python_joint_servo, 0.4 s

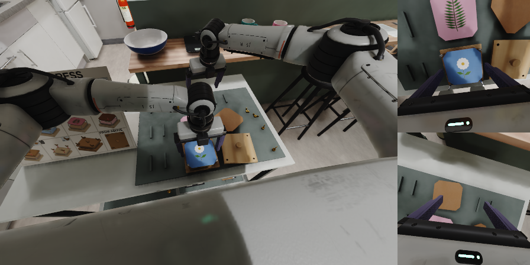R joints 90 20 -99 65 -97 69 40, 651 -127 106, 29 4 -95, 13 -99 0, 128. L joints 84 4 -99 97 -97 81 95, 353 -58 57, 0 -1 -100, 0 -100 1, 128. Torso joints 371. Base. Head -10 57. Camera 138 -13 526, 53 -10 -84, -18 -98 0
right.servo_j([1.571, 0.352, -1.722, 1.128, -1.699, 1.197, 0.692])
right.gripper.move(0.128)
left.servo_j([1.473, 0.062, -1.726, 1.700, -1.686, 1.417, 1.656])
left.gripper.move(0.128)
torso.move(0.371)
base.move(0.000, 0.000, 0.000)
head.move(-0.183, 1.002)

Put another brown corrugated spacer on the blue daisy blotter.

right.servo_j([1.539, 0.174, -1.722, 0.983, -1.713, 1.193, 0.730])
left.servo_j([1.542, 0.199, -1.666, 1.777, -1.615, 1.472, 1.583])
base.move(0.000, 0.000, 0.001)
head.move(-0.181, 1.000)
